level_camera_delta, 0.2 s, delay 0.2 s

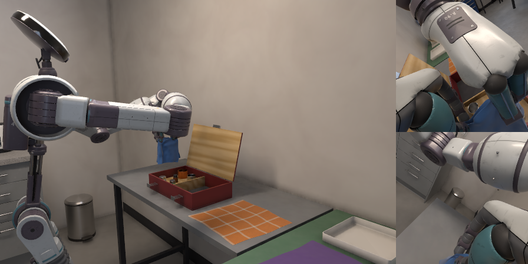R -230 379 1865, 0 100 0, -62 0 79, 0, tips 21 45 152, 29 65 154, 6 66 154. L -155 379 1926, 0 100 0, -61 -1 79, 0, tips 22 -48 152, 29 -68 154, 6 -65 153. Base. Camera 1493, 0 18 98, 100 3 0

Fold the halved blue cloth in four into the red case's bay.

R560498421499500500500t503519493i500489496m500495497 L560498422500500500500t502482493i500513495m500504498 B500500500
